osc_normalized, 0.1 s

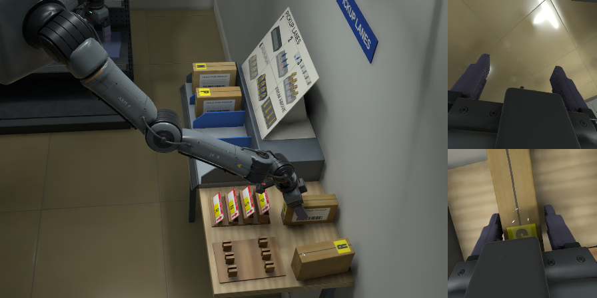R 456 -757 67, 34 -31 -89, -67 -75 0, 64. L 537 315 154, 0 0 -100, 0 -100 0, 94. Base. Camera -573 -1225 1397, 56 43 -71, 66 -75 7

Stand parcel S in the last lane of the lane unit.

[0.000, 0.000, 0.000, 0.000, 0.000, 0.000, 0.48, 0.000, 0.000, 0.000, 0.000, 0.000, 0.000, -1.00, 0.000, 0.000, 0.000]
